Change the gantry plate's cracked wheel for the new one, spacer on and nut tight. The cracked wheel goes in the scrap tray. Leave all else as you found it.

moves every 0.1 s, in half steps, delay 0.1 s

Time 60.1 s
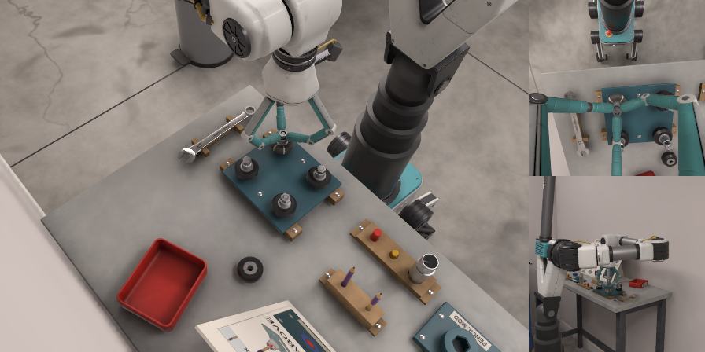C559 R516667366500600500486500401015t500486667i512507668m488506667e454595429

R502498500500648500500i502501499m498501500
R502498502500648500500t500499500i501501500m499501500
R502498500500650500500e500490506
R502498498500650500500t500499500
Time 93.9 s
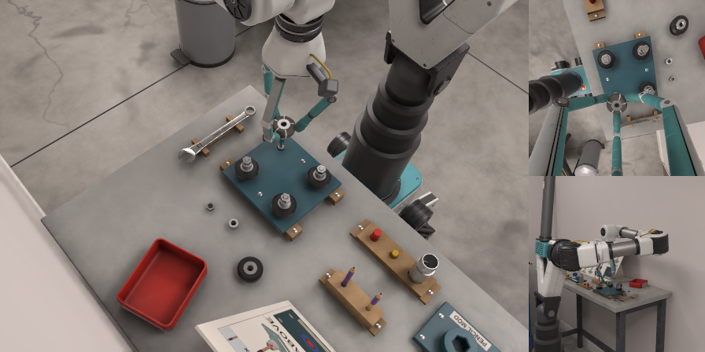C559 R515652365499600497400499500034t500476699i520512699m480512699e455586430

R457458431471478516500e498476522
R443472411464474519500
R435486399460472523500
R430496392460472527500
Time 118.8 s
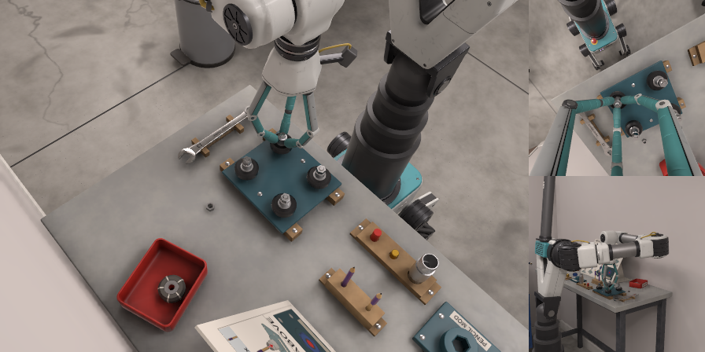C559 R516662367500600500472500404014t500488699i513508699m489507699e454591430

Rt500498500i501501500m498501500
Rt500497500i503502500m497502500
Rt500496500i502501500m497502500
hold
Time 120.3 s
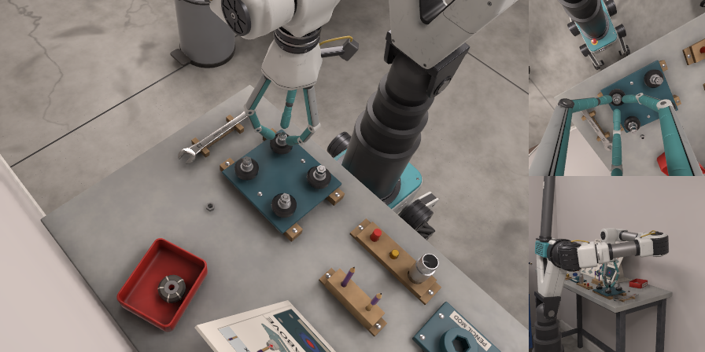C559 R514658366500600500472500404023t500483699i515509700m485509699e454589430

R465466463e502482504
R476474474e502484504
R487484485e500490506
hold
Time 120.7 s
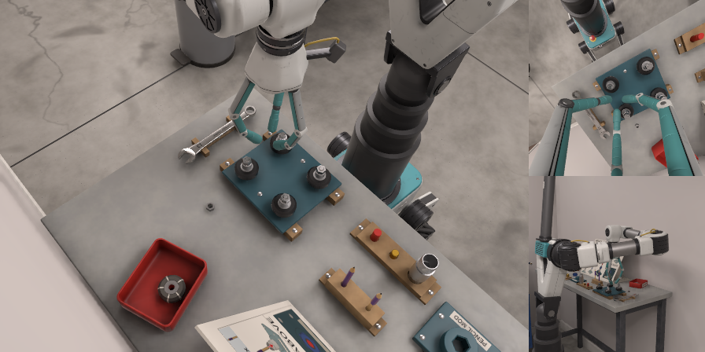C559 R509654360500600500472500404023t500483699i515509700m485509699e455586430

hold
hold
hold
R504498500t500496501i503502501m496502501
Rt500477505i520511505m480511505
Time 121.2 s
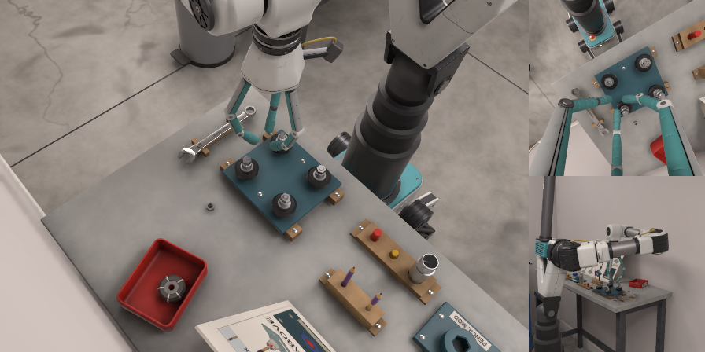C559 R509653360500600500472500404023t500482699i516509700m485509699e455586430

Rt500453505i544525505m457525505
Rt500436499i556532499m447530500
Rt500452495i545526494m455526494
Rt500472495
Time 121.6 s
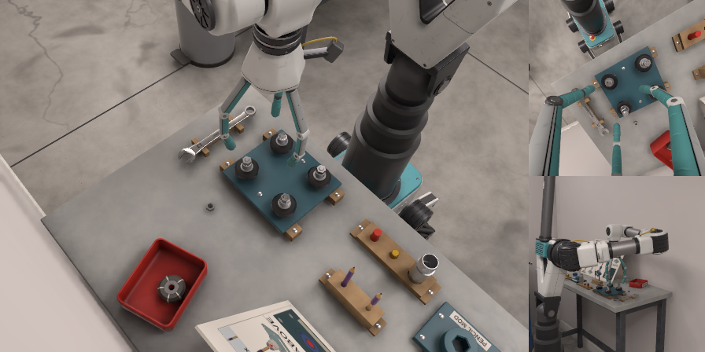C559 R509653360500600500472500404144t500420703i568540704m433538704e455586430

hold
hold
Rm499501500
R500492498496508502500t500506500i495497500m506497500
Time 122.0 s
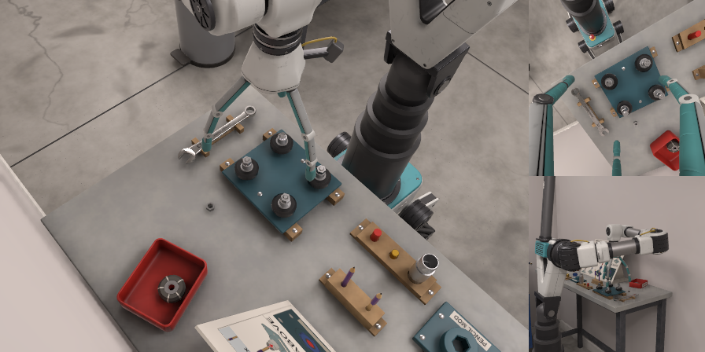C559 R509653360500600500472500404175t500403699i583548699m417548699e455586430

R494482494490524503500t500512500i490494500m511494500
R487472485484542505500t500512500i490494500m511494500
R478468478477556506500t500511500i490494500m510494500
R470474472471566506500t500512500i490494500m511494500
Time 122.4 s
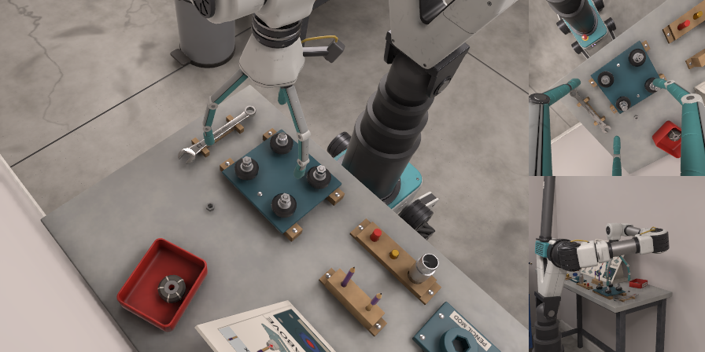C559 R506650358497600493456493411149t500418700i570541700m430540699e455584432

R463482465470570504500t500511500i490494500m511494500
R459490461470568500500t500511500i490494500m511494500
R453494454476564496500t500511500i490494500m511493500
R452498450486558493500t500511500i490494500m511493500
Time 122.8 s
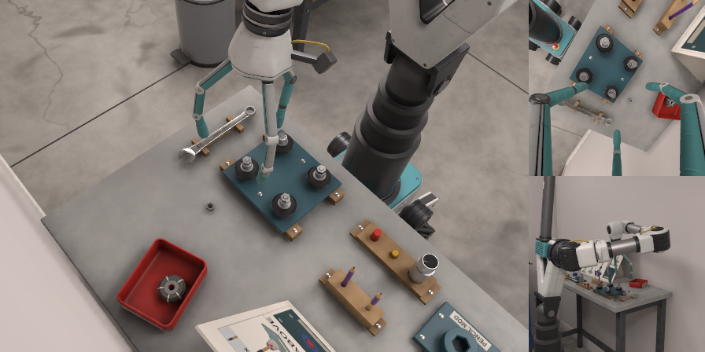C559 R498648350491597479424480439113t500436700i555532700m447531699e454583437

R450500448497552490500t500511500i490494500m511494500
R454508450505544488500t500512500i490494500m511494500e504506476
R461516457509540489500t500512500i490494500m511494500
R470530468511538489500t500512500i490494500m510494491
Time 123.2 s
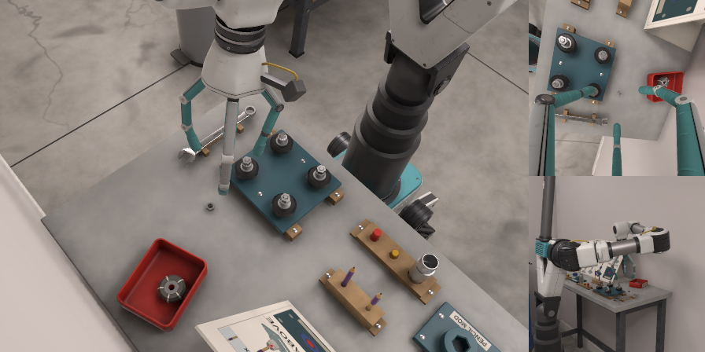C559 R491650343492598484409486460081t500452700i542524700m461522699e454584433

R480544476511538489500t500512488i490494489m510494480
R485562483513540489500t500512478i489494480m510494471
R489576485515544489500t500512471i490494471m509495479
R491582487515546489500t500511481i491495480m509495490
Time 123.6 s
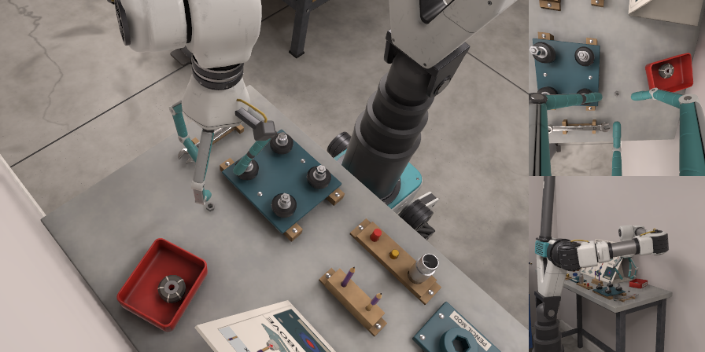C559 R488660340496600492402495481046t500470672i526515673m476514669e455588428

R493584487515546489500t500511491i492495489m508495497
R495572490513538493500t500509498i492496497m505497499
R498560494508526495500i495497500m504498500
R500540498t500501500i499500500m501500500
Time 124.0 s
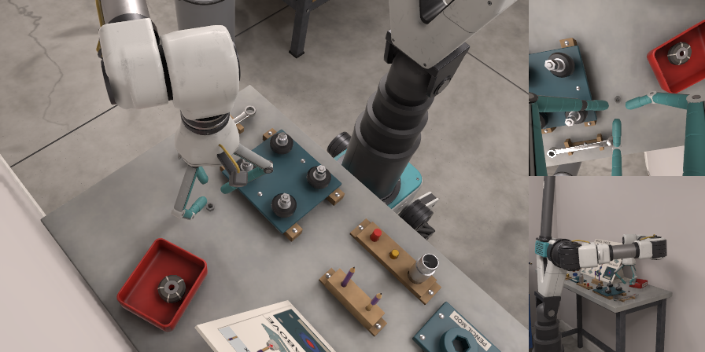C559 R487671339500600499400500499028t500480667i518510667m483510667e456595423

Rt500503499i497498499m504498499
Rt500502500i498499500m501499500
Rt500502499i497498499m502498499
Rt500500501i500500501m499500501
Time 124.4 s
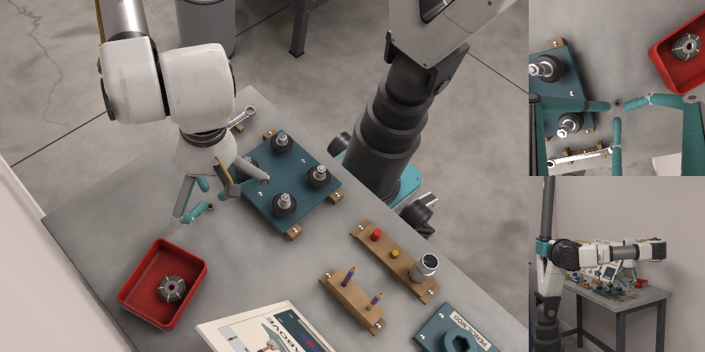C559 R487674339500600500400500502023t500482667i516509667m485509667e456597423

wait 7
R502516498500506502500t500501499i498499499m502499499
R500534498500512502500t500503498i496498498m504498498
R502544498t500501499i499499499m501499499
R502538498t500502499i498499499m502499499
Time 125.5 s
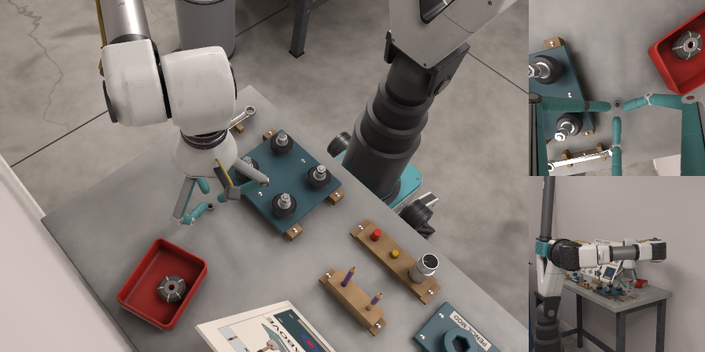C559 R487677339500600500400500505018t500484666i513508667m487507667e456599422

R502528498t500500501i501500501m499501501
R502518500
hold
R502504500
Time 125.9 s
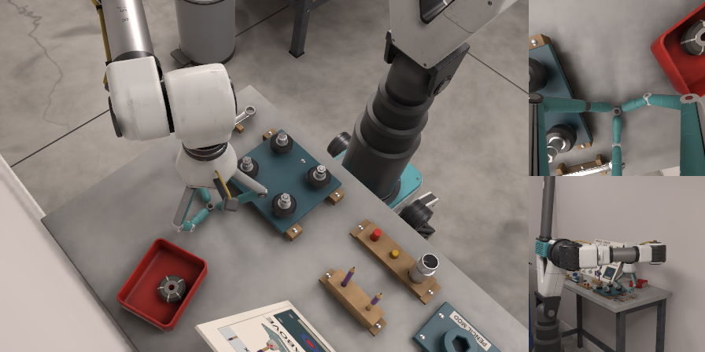C559 R487681339500600500400500507019t500484667i514508667m486508667e456601422

hold
Rt500504501i496498500m504497500
hold
Rt500504501i496498500m504498500
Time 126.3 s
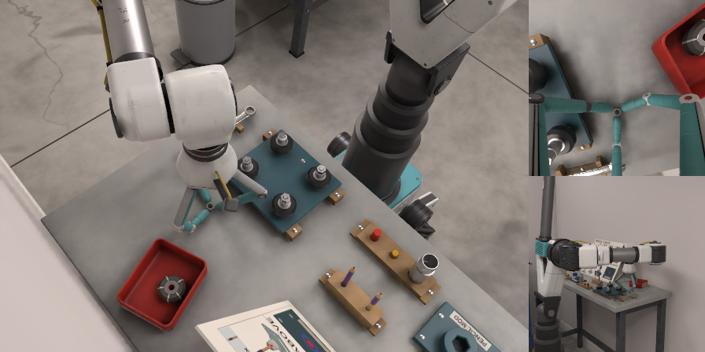C559 R487682339500600499400500507012t500488666i511506667m489506667e456601422

Rt500504501i496498500m504498500
Rt500501500i498499499m502499499
Ri497499498m503498498
Rt500500499
hold
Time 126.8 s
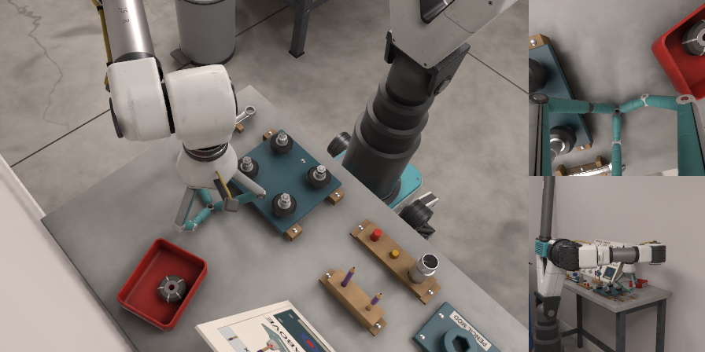C559 R487682339500600499400500507010t500489666i510506667m490505667e456601422

Ri498499499m502499499
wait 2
R502490500
R504478502500498500500
R506458504496486502500
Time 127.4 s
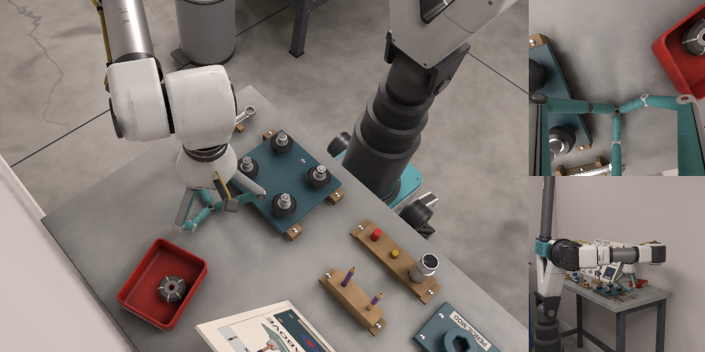C559 R487681339500600500400500507010t500488666i510506667m490505667e456600422

R511440509490470505500e492464525
R517416515483450513500
R520398522477432518500
R532400530476424522500
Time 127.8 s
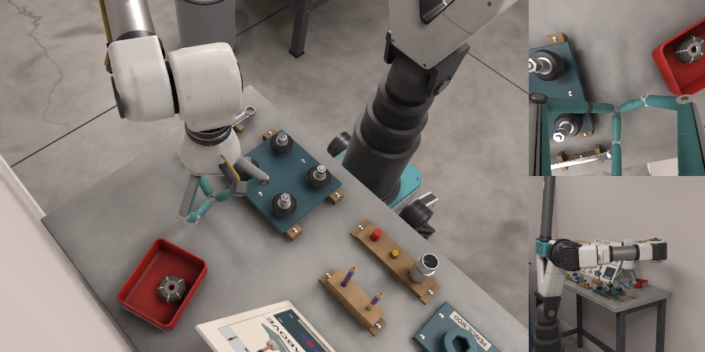C559 R488670340495600491401494485010t500488666i510506667m490505667e454593427

R543416541476422524500
R562446559478420528500
R577468570482420531500
R581484574496416528500
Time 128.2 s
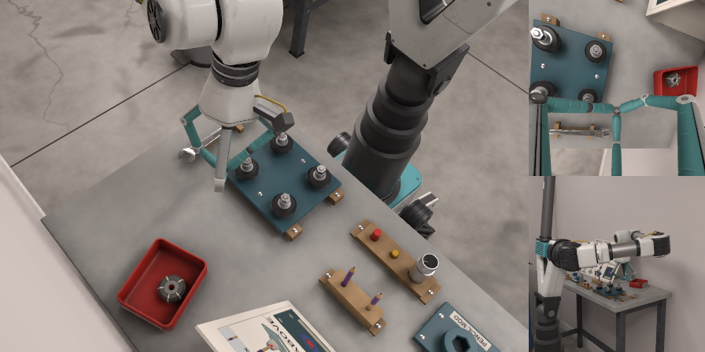C559 R494659346489597476416478450010t500488666i510506667m490505667e453588438

R577492568512412521500e503480510
R570498559529406514500e505484490
R566500553540402507500e508486473
R562504551544402501500e507504462
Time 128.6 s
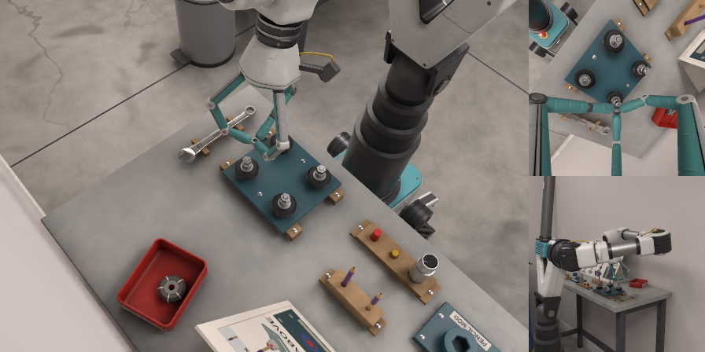C559 R506658357490597477452475416010t500488666i510506667m490505667e453584437

R557512544542406495500e507514458
R545524536535422493500
R532532524525440494500
R519526513514464495500i499498499
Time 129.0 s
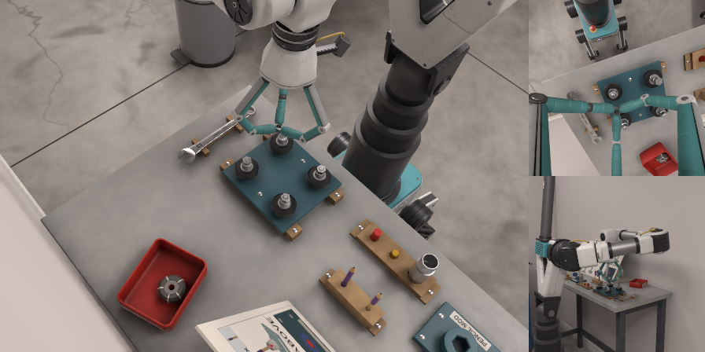C559 R515661365498600495499495400010t500488666i510506667m490505667e454587431

hold
hold
hold
hold
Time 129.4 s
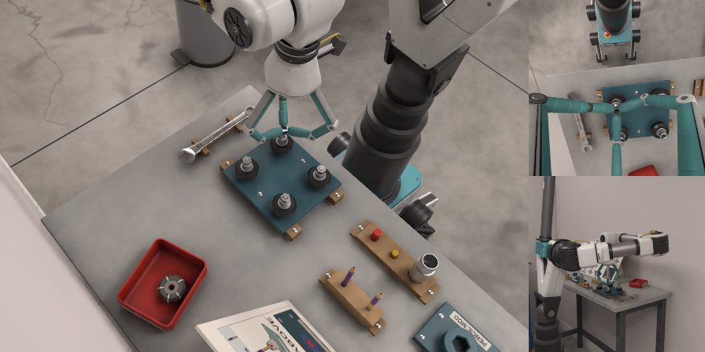C559 R516663366500600500510500401010t500488666i511505667m490505667e454588430

R502502500
R500506500
R500508500
R502508500
hold
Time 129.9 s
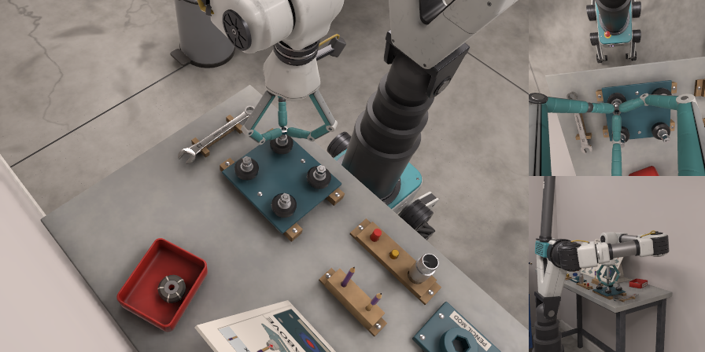C559 R516665367500600500510500400010t500488666i511505667m490505667e454589430

R504504498
R502504498
R502504498
R502504500
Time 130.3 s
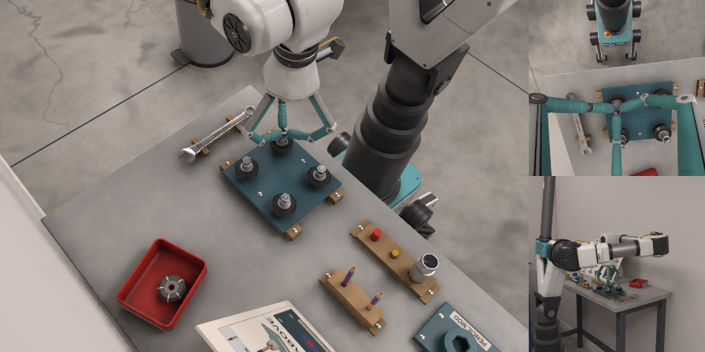C559 R516666366500600500510500400010t500488666i511505667m490505667e454590430

hold
R504502500t500502499i498500499m501499499
Rm501498499
hold
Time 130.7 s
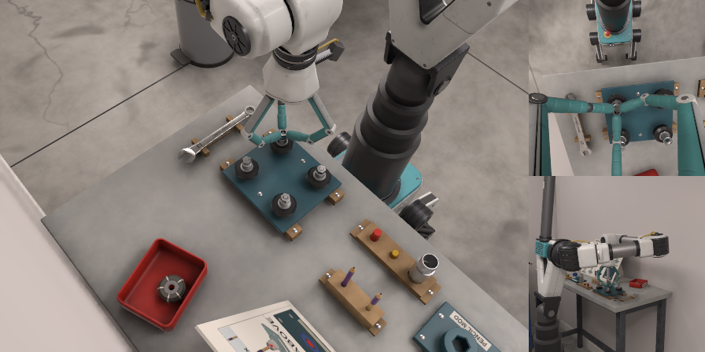C559 R516666366500600500510500400010t500489666i510505667m490505667e454590430

hold
R502498500500544500500t500503498i496498498m504497498
R502498500500590500500t500504498m505497498
R502498500500628500500e502490504
R502498498500644500500i495498498
